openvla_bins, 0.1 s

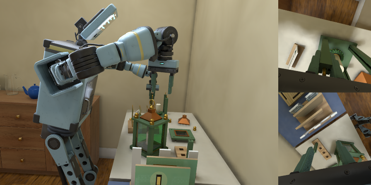R 90 -11 814, -4 97 23, -92 -13 37, 56. L 113 47 1822, -6 97 25, 100 7 -2, 22. Base. Camera 622, 5 -97 -24

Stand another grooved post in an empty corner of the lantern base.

128 128 128 128 128 128 130 128 129 128 127 128 127 2 128 128 128
